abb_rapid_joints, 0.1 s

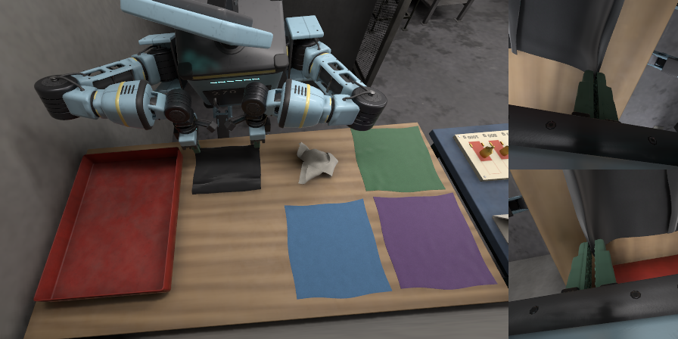R joints 145 44 -101 136 -74 82 -1, 348 -160 908, -3 0 -100, 100 -1 -3, 6. L joints 126 24 -82 126 -81 95 13, 350 54 907, -1 0 -100, -100 0 1, 2. Torso joints 325. Base. Camera 862 28 1597, -51 1 -86, 8 100 -4
T_ROB_R: MoveAbsJ [145.2,44.5,-101.4,135.9,-73.9,81.9,-0.8], vmax, fine, tool0;
T_ROB_R: g_MoveTo 6.4;
T_ROB_L: MoveAbsJ [126.1,23.8,-82.1,126.3,-81.1,95.1,13.1], vmax, fine, tool0;
T_ROB_L: g_MoveTo 2.4;
Set_torso [324.8];
Set_base [0.0,0.0,0.0];

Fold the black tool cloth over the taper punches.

T_ROB_R: MoveAbsJ [146.5,44.1,-99.6,131.4,-69.7,84.7,-4.7], vmax, fine, tool0;
T_ROB_R: g_MoveTo 4.7;
T_ROB_L: MoveAbsJ [128.2,24.0,-80.6,122.1,-77.5,96.4,9.4], vmax, fine, tool0;
T_ROB_L: g_MoveTo 1.8;
Set_torso [326.1];
Set_base [0.0,0.1,0.0];
